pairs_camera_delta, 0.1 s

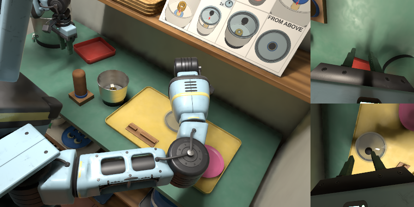R 104 4 965, 5 53 84, -12 84 -53, 51. L -380 -233 1099, -12 70 71, -77 -52 38, 40. Base. Camera 1505, 12 -70 -71

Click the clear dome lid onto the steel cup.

R: position x=+0 y=+2 z=+1 rotation rx=-0.8 ry=-0.5 rz=+0.4 | L: position x=+0 y=+0 z=+0 | base forward=+0 left=+0 turn_left=+0.0
